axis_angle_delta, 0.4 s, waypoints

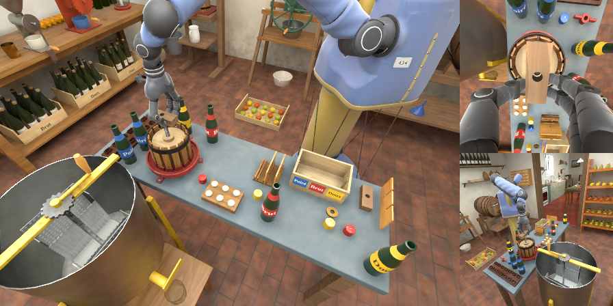R 231 -1052 281, -1 0 -100, -82 57 1, 35, tips 0 -29 176, 15 28 178, -15 28 178. Base. Camera 919 -941 824, -65 12 -75, 18 98 1

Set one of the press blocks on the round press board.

position: 0.1 -0.1 -3.3; gripper: 2.0; thumb: 0.0 1.4 -0.4; index: 0.0 -1.2 -0.3; middle: 0.0 -1.2 -0.3
